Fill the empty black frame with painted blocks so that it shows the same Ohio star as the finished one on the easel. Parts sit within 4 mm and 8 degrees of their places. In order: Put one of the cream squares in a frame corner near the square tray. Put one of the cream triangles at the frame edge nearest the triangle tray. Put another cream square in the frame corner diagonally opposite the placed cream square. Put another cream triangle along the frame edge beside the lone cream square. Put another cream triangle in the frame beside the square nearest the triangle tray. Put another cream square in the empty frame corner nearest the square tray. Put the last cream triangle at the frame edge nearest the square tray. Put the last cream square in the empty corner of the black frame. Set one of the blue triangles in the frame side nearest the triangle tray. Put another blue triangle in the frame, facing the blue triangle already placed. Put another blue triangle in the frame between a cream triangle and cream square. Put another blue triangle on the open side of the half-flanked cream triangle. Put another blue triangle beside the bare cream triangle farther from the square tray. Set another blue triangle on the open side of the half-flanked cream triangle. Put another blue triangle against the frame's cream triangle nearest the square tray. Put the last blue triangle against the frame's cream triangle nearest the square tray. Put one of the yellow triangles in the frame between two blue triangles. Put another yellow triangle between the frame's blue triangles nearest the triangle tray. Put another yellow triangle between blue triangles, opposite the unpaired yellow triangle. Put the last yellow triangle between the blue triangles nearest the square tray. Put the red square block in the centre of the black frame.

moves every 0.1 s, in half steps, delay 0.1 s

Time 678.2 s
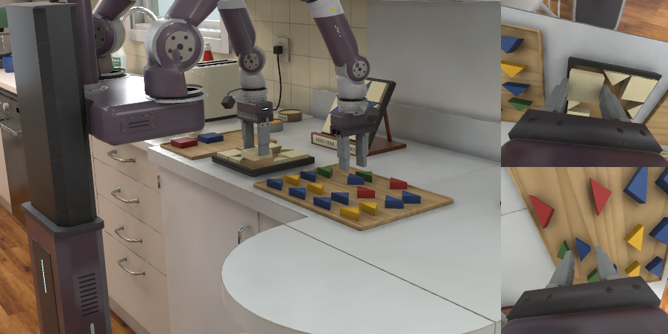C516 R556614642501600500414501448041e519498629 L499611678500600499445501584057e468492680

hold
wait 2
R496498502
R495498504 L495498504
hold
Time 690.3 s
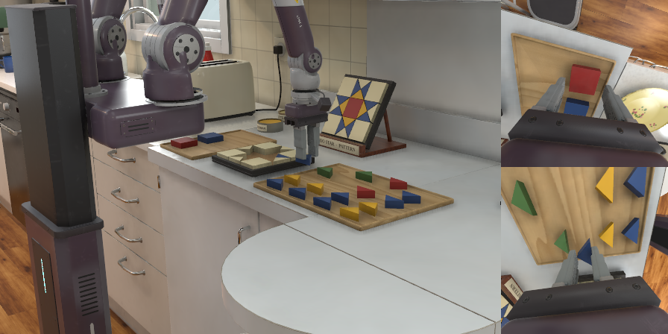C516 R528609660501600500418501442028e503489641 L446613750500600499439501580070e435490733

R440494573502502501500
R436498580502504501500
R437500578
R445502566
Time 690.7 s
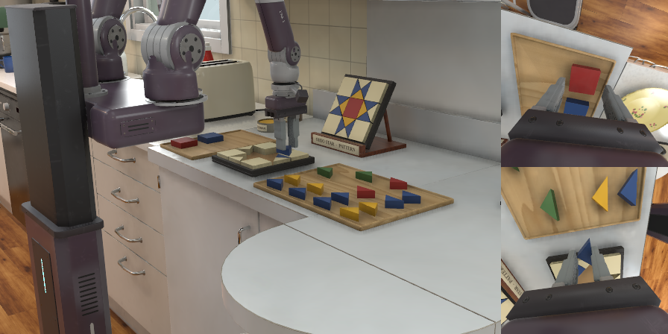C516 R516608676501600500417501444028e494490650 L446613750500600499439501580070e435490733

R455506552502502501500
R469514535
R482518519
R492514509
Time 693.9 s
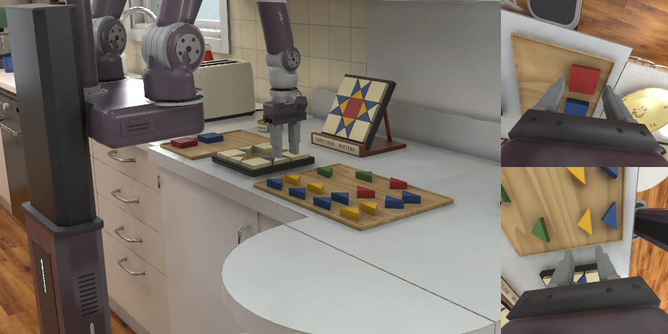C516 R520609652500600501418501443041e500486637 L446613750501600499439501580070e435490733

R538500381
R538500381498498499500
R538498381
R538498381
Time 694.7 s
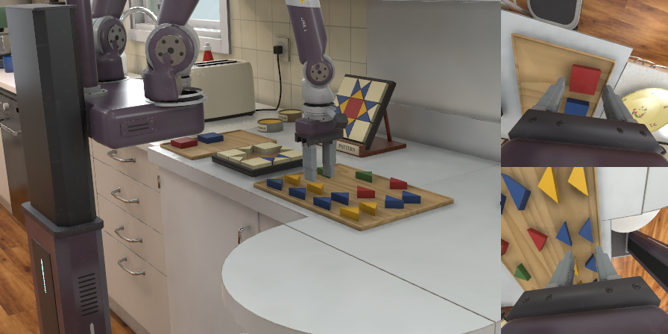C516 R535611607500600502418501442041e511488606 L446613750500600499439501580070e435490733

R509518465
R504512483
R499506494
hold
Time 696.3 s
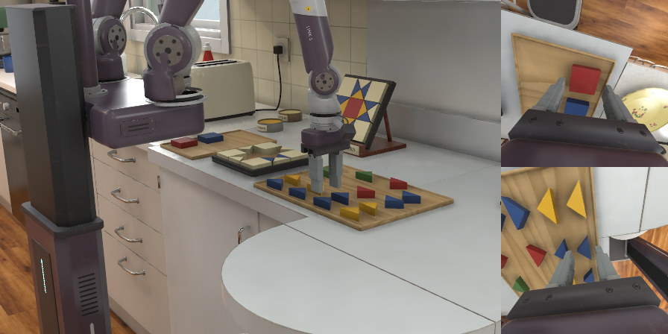C516 R537615603501600501419501442041e513491604 L446613750500600499439501580070e435490733

R500528507
R499522502
R498516499
R498508499
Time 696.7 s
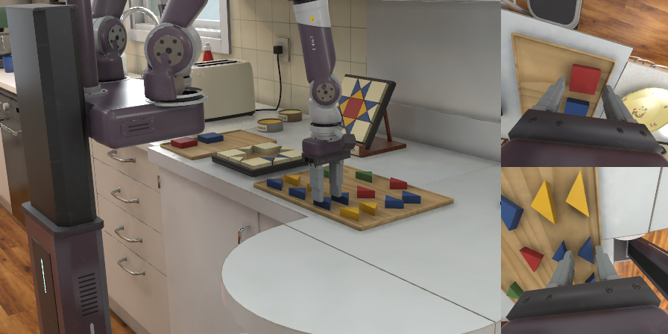C516 R537620604501600501419501442041e516496604 L446613750500600499439501580070e435490733

hold
hold
R498498499500500500483
hold
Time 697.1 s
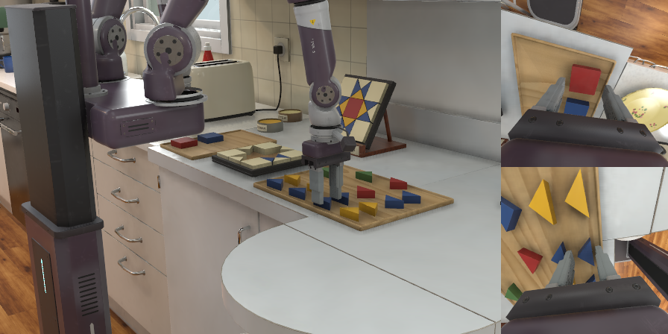C516 R537620604501600501419501442027e517496604 L446613750500600499439501580070e435490733

hold
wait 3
R497486501
R497472501
R493458507500506500500
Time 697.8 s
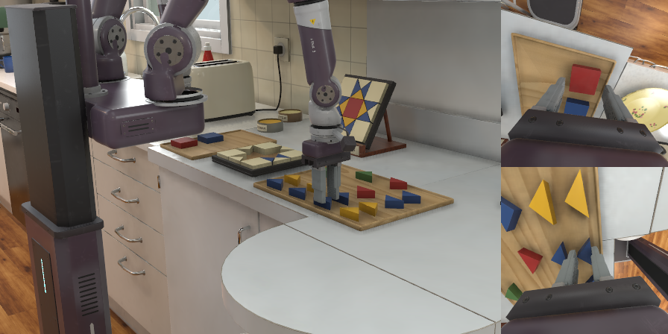C516 R537619604501600501418501442028e515494604 L446613750500600499439501580070e435490733

R486454520500512500500
R477456540500520500500
R468464561500530500500
R456478586501542503500
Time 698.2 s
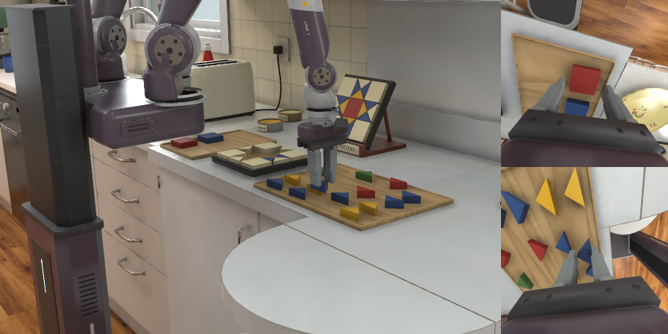C516 R534610610502600500413501452028e509486610 L446613750500600499439501580070e435490733

R446492604501552503500
R440500612502556501500
R440500612503558499500
R439500611503558499500
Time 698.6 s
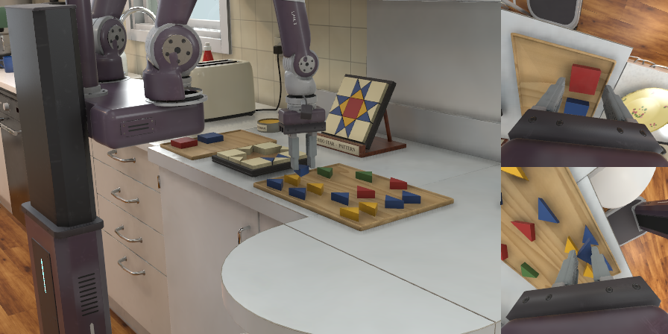C516 R523608631501600499401501487028e502484626 L446613750500600499439501580070e435490733

R438500612502558501500
R438500612503558502500
R439500614503558502500
R440500612503558502500
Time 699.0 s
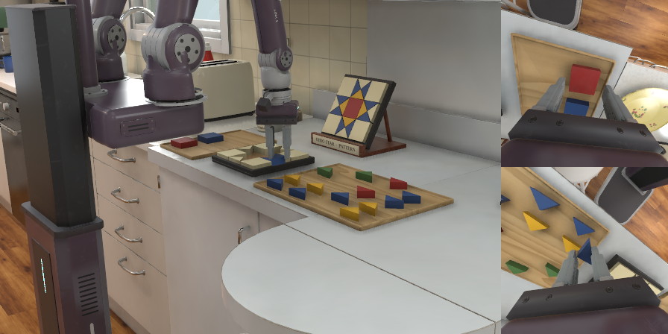C516 R510608655501600499404502529028e493485642 L446613750500600499439501580070e435490733

R442500613502558501500
R440500612502558501500
R440500609503556502500
R450502594503548502500
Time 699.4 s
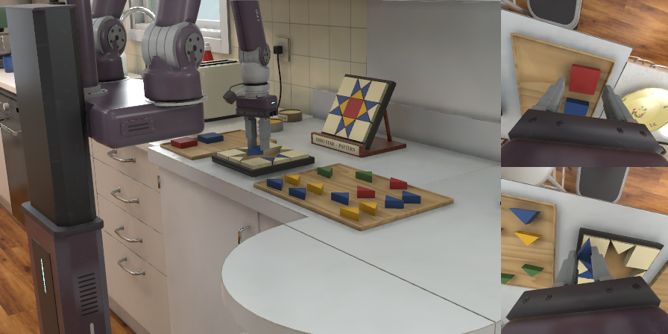C516 R498608679501600499425502566028e483488655 L446613750500600499439501580070e435490733

R461506575502538501500
R473514550502526501500
R482518529502516501500
R492514512
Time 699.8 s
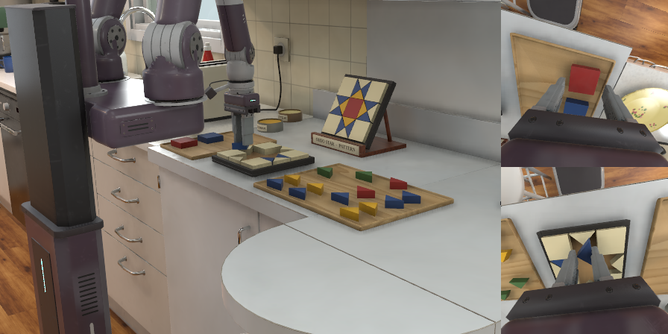C516 R490610693500600499443501582028e479492662 L446613750500600499439501580070e435490733

R498506503503502499500
hold
hold
hold
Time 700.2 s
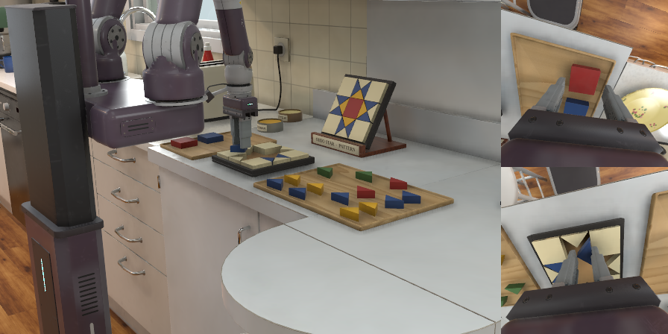C516 R490612694500600500444500583028e479493663 L446613750500600499439501580070e435490733

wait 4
R501498496
R502498494
hold
hold
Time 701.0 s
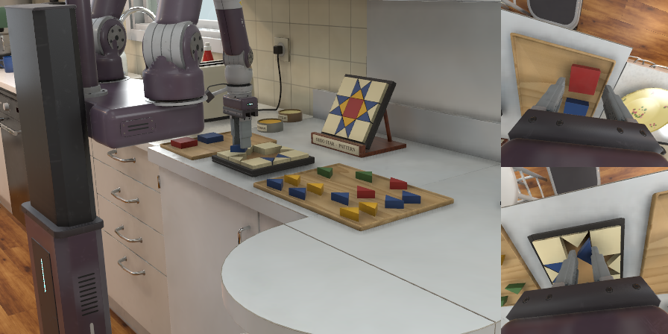C516 R490612694500600500444500583028e479493662 L446613750500600499439501580070e435490733

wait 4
R497506498
R495514497
R498520496
R499522497
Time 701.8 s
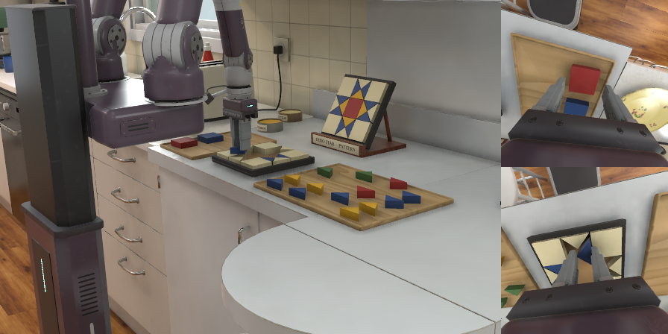C516 R489614694500600500444500583028e479495664 L446613750500600499439501580070e435490733

R497518498
R492510497
hold
R495500497500500500510
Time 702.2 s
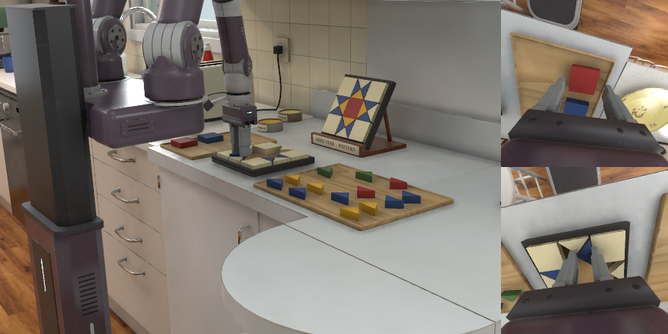C516 R489617694500600500445500583028e479497665 L446613750500600499439501580070e435490733

R497500498500500500508
hold
hold
hold
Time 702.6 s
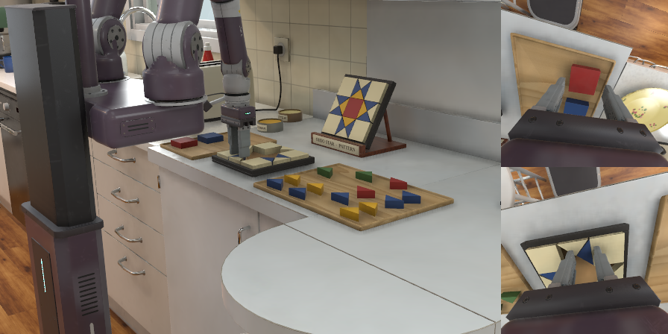C516 R488618694500600500444500583036e479497665 L446613750500600499439501580070e435490733

hold
R505484489500506500505
R509470480500512500500
R516464462500520500500
R523468445500530500500
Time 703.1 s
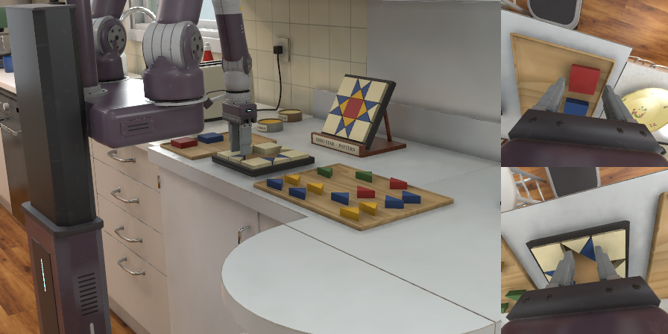C516 R490614691500600500449500586041e480493661 L446613750500600499439501580070e435490733

R534476426500542500500
R544484411500552500500
R550492396500562500500
R552496388498568499500
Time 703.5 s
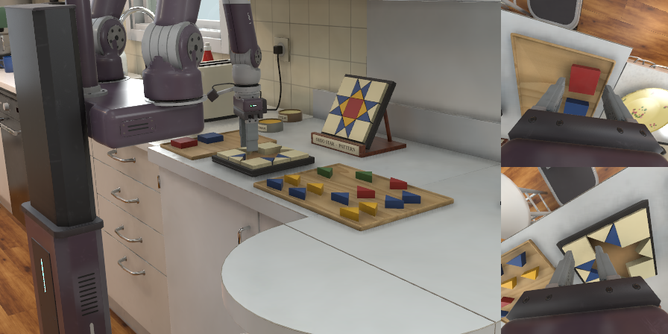C516 R498609675500600500480499598041e486487651 L446613750501600499439501580070e435490733

R555498385498568499500
R556500383498568499500
R554500382498570499500
R555498385498568499500
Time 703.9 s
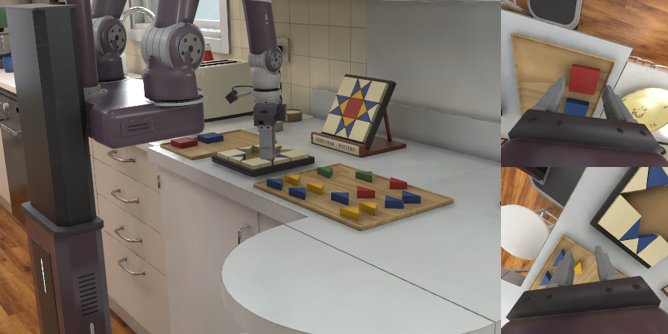C516 R510609652500600501529499596041e497485636 L446613750501600499439501580070e435490733

R550498391498564499500
R546500401498558499500
R539508418498548499500
R531514434497538498500
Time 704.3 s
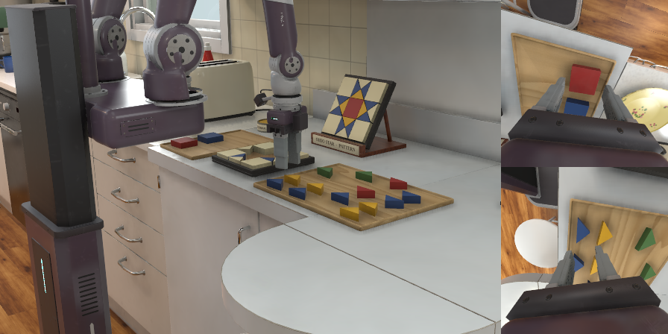C516 R520609630500600501568499574041e504485622 L446613750501600499439501580070e435490733

R521518456497526498500
R514518473498516499500
R505512486500508500500
R502506494
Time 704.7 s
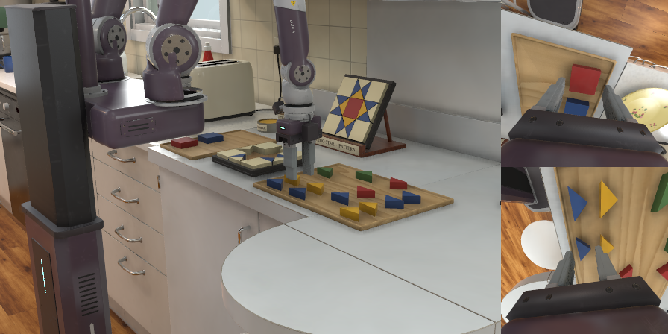C516 R524613622500600500579500561041e508488618 L446613750500600499439501580070e435490733

hold
hold
R498498499
hold
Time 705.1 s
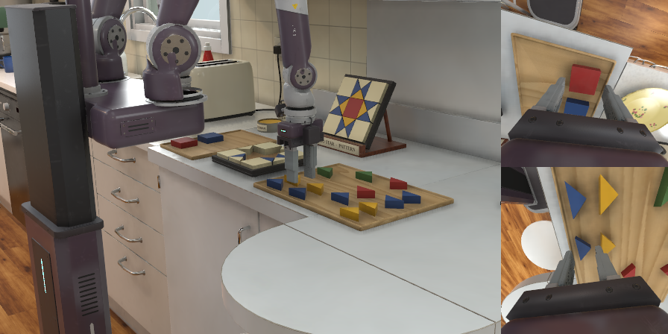C516 R525614622500600500580500560041e509489618 L446613750500600499439501580070e435490733

hold
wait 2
R497500501
hold
hold
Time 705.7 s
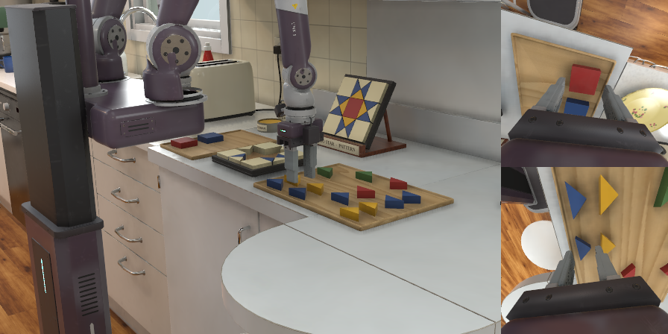C516 R524614622500600500580500561041e509489618 L446613750500600499439501580070e435490733

R498498499
hold
R498500499
R498512499
R498522499
R498524499
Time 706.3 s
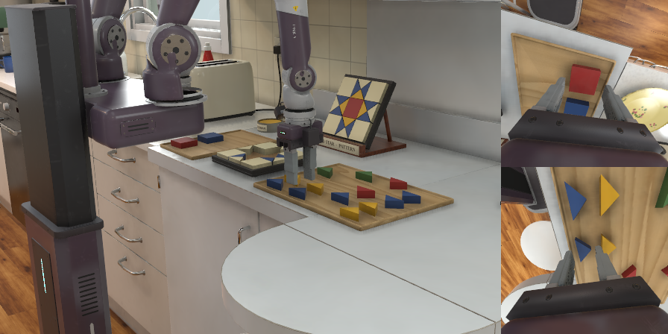C516 R524616622500600500580500561041e510491618 L446613750500600499439501580070e435490733

R498522499
R498516499
R498508499
hold
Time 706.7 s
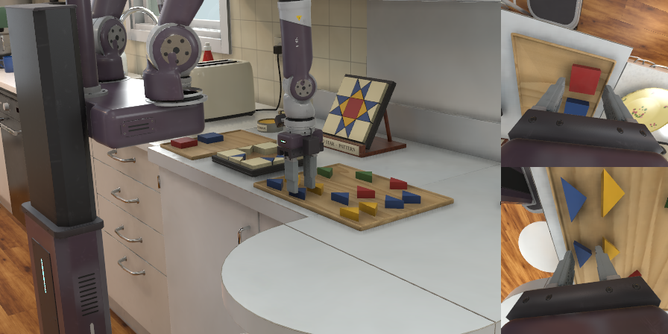C516 R524620622500600500580500561041e512494619 L446613750500600499439501580070e435490733

hold
R498498499500500500484
hold
hold
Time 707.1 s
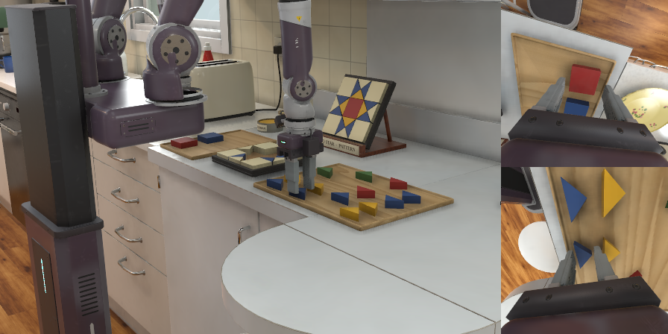C516 R524620622500600500580500561028e512494619 L446613750500600499439501580070e435490733

hold
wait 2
R498486499
R497470501500498500500
R493458507500494500500
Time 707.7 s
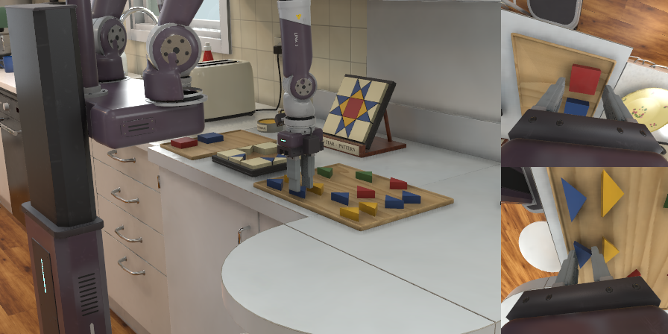C516 R524617622500600500579500561028e511492619 L446613750500600499439501580070e435490733

R489454519500486500500
R480458540500474500500
R472466558500462500500
R461482582500446500500
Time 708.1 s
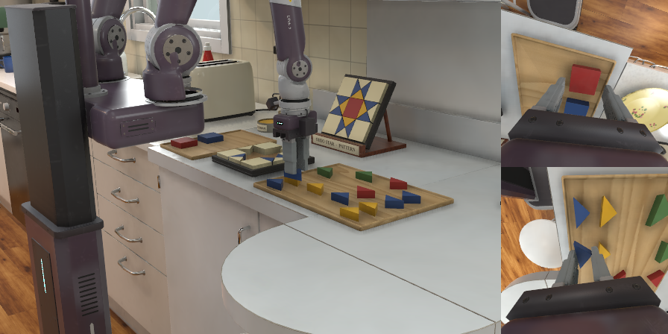C516 R521609630501600500567500574028e503484624 L446613750500600499439501580070e435490733

R450494601500434500500
R446498611501426503500
R446500611501426503500
R446500611502426501500
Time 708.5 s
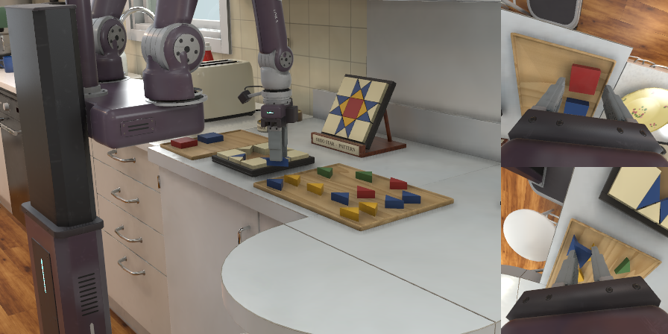C516 R510608652501600499523501597028e494484639 L446613750500600499439501580070e435490733

R444500610503426502500
R446500611503426502500
R447500609502428504500
R453502594502438504500
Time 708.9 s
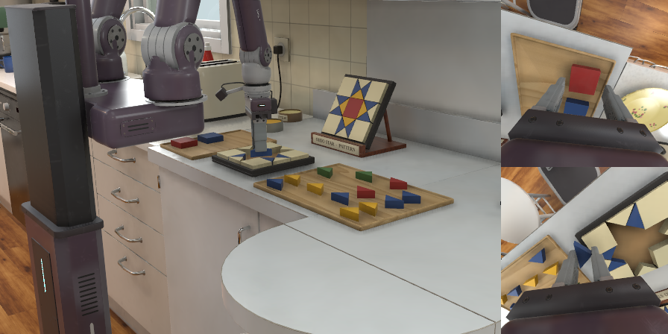C516 R499608676501600499470501595028e485487652 L446613750500600499439501580070e435490733

R462508573503452502500
R476514549503468502500
R485518529502480501500
R494514513502490501500
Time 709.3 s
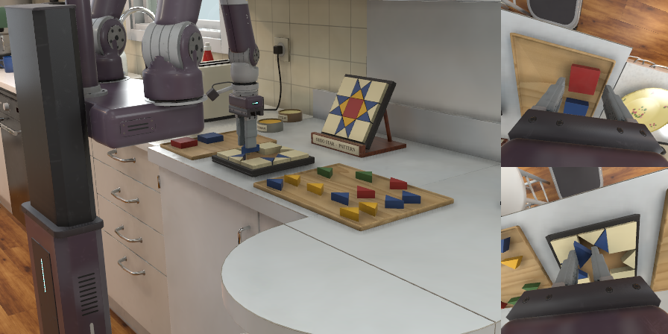C516 R493611687500600499446500584028e481491659 L446613750500600499439501580070e435490733

hold
hold
R498500496
hold
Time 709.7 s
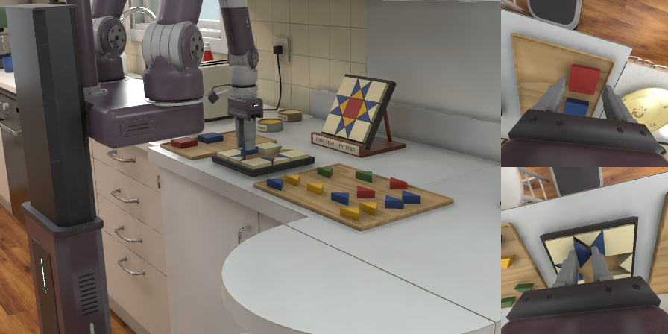C516 R493612688499600500445500584028e481492660 L446613750500600499439501580070e435490733

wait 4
R501498496
hold
hold
hold
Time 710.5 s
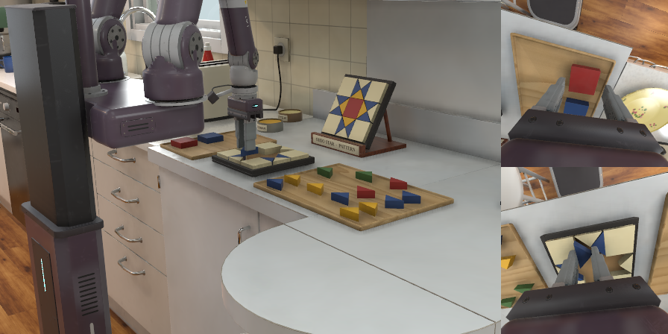C516 R493612688499600500445500584028e482492660 L446613750500600499439501580070e435490733

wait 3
R502506497
R502512497
R501520498
R499522497
R497518493
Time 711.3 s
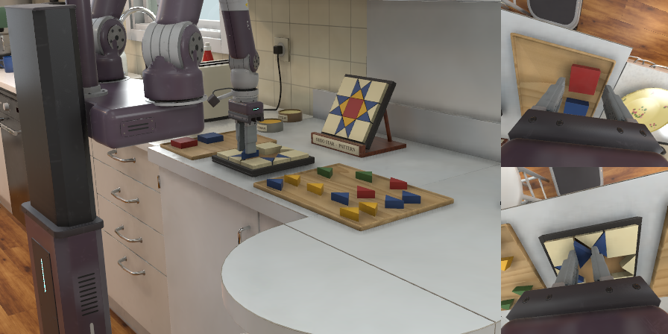C516 R493615688499600500445500584028e483495662 L446613750500600499439501580070e435490733

R497510491
R498504492
R499500494500498500508
hold
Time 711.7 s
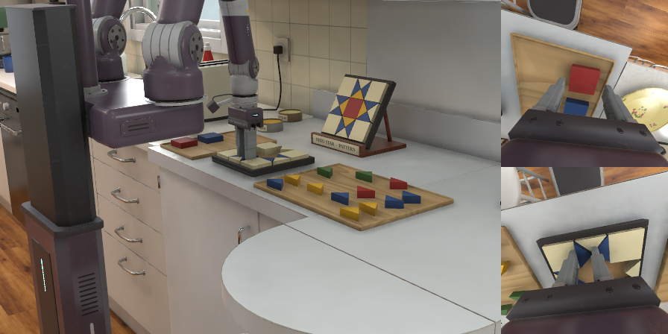C516 R493618687499600500445500584028e483496662 L446613750501600499439501580070e435490733

hold
R499500497
hold
hold
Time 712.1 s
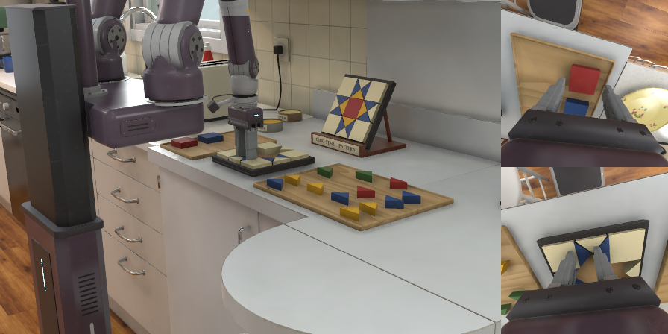C516 R493618687499600500444500583036e483496662 L446613750500600499439501580070e435490733

hold
R505484489500506500505
R514470476500512500500
R527464458501524498500
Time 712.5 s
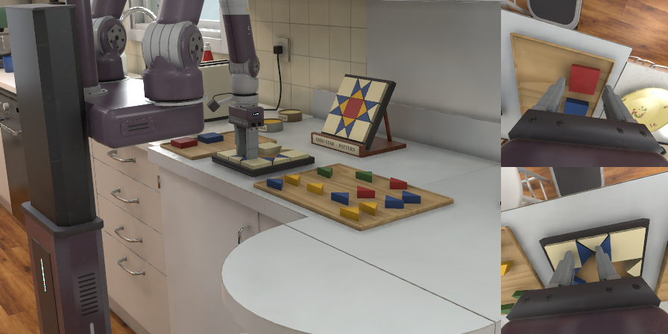C516 R494615685499600500448500585041e483493660 L446613750501600499439501580070e435490733

R540468438501534498500
R558476416500548500500
R570484398500558500500
R574492388498562499500
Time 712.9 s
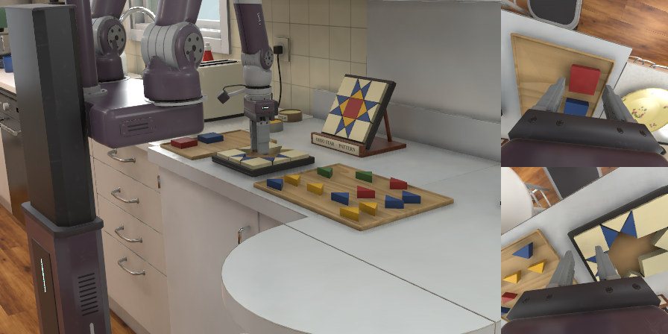C516 R506610669499600501478499598041e491487648 L446613750501600499439501580070e435490733

R575498387498564499500
R575500387498564499500
R575500387498564499500
R575500387498564499500
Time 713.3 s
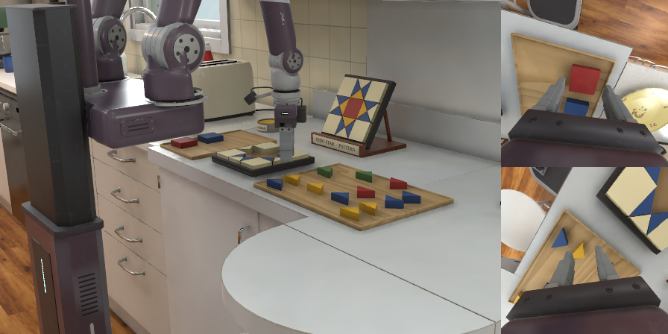C516 R522609646500600502524499597041e502486633 L446613750501600499439501580070e435490733

R576500385497564498500
R576500385496564499500
R575500391498562499500
R563506405498554499500
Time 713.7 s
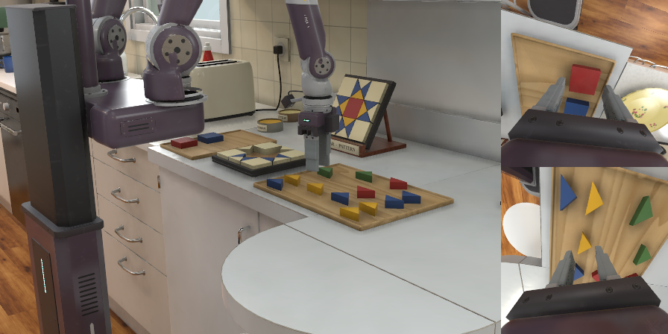C516 R538609623500600502565499576041e511488617 L446613750501600499439501580070e435490733

R550514423497544498500
R533518448497530498500
R520518470498518499500
R510512485
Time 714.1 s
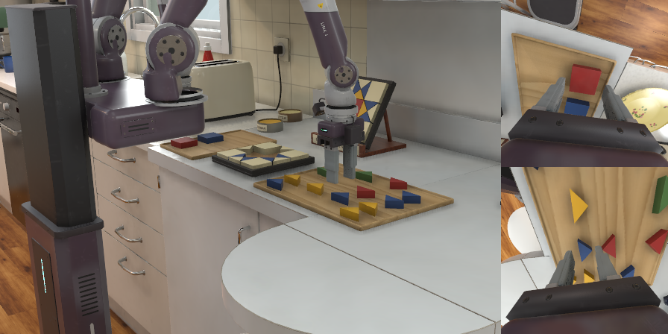C516 R546613611500600501581499559041e517493609 L446613750500600499439501580070e435490733

R502506494
hold
hold
hold
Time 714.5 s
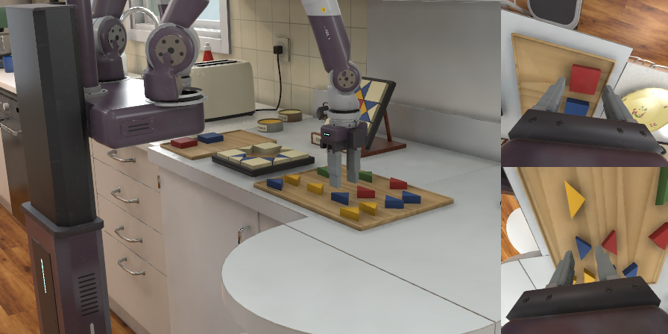C516 R547614610500600501581499558041e517493609 L446613750500600499439501580070e435490733

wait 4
R497498501
hold
hold
hold
R499512502
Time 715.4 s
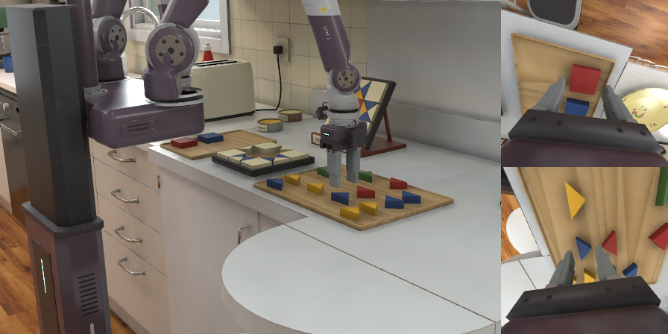C516 R547614610500600500581499558041e517493609 L446613750500600499439501580070e435490733

R499524502
R497526501
R498522499
R498514499
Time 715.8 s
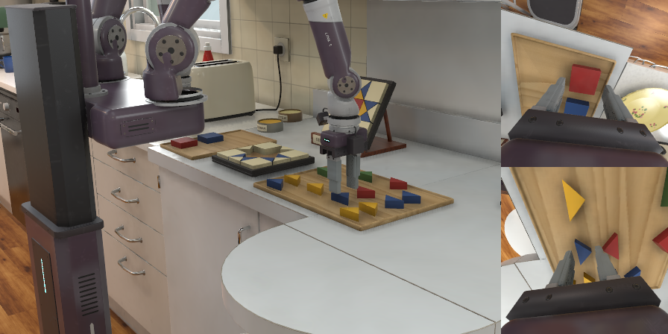C516 R547619611500600500581500558041e520497609 L446613750500600499439501580070e435490733

R498508499
hold
hold
R497498501500500500484
